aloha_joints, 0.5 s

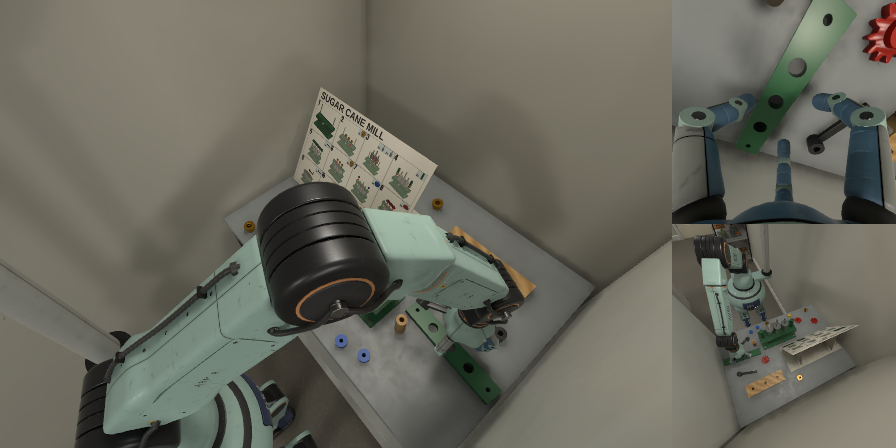R joints 22 41 95 3 39 -20, 494 -203 896, 1 0 -100, 100 -7 1, 73, tips 0 -44 147, 38 22 146, -39 22 147. Torso joints 311. Base. Camera 193 -245 1659, 32 48 -82, 77 -63 -7
[0.382, 0.720, 1.657, 0.056, 0.675, -0.355, 0.51, 0.000, -0.044, 0.147, 0.038, 0.022, 0.146, -0.039, 0.022, 0.147, 0.311, 0.000, 0.000, 0.000]

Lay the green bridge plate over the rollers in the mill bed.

[0.386, 0.786, 1.653, 0.061, 0.612, -0.355, 0.51, 0.000, -0.044, 0.147, 0.039, 0.022, 0.146, -0.039, 0.023, 0.147, 0.311, 0.000, 0.000, 0.000]
